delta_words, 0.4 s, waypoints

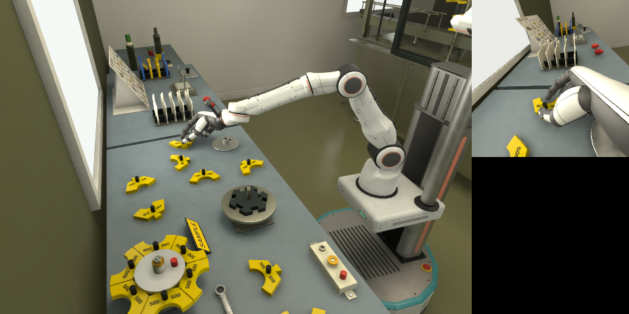R -232 666 1177, -72 67 -18, -24 0 97, 11, tips 31 42 177, 30 92 178, 8 57 91, -14 53 83, -30 53 77. Camera 700, -1 55 84, 100 3 0

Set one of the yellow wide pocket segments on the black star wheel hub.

R left 2 down 4 near 1 tipaway 0 close 1t500500500i500500500m500500500r501500501l501500500
